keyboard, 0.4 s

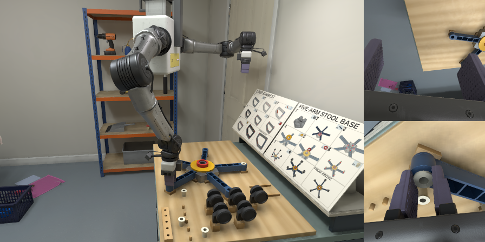R -44 513 827, 0 100 0, 20 0 98, 21. L 363 94 1327, 0 100 0, -20 0 -98, 94. Base. Camera 1406, 0 29 96, 100 -1 0

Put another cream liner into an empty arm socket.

R> z15
